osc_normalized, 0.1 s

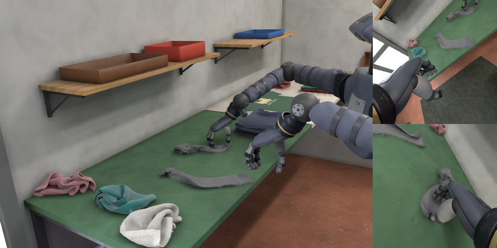R 592 -294 24, 1 0 -100, 97 24 1, 43, tips 15 18 124, 21 76 125, 4 75 125, -13 76 122, -28 79 110. L 459 289 193, 0 0 -100, -82 58 0, 52, tips 15 -13 124, 21 -80 125, 4 -80 125, -13 -81 122, -27 -83 109. Base. Camera 601 1229 647, 9 -94 -32, -100 -7 -5

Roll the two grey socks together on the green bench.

[-0.001, -0.001, -0.010, 0.000, 0.000, 0.000, 0.10, 0.000, 0.000, 0.000, 0.000, 0.000, 0.000, 0.000, 0.000, 0.000, 0.000, 0.000, 0.000, 0.000, 0.000, 0.000, 0.000, 0.000, 0.000, 0.000, 0.000, 0.000, -0.08, 0.000, 0.000, 0.000, 0.000, 0.000, 0.000, 0.000, 0.000, 0.000, 0.000, 0.000, 0.000, 0.000, 0.000, 0.000, 0.000, 0.000, 0.000]
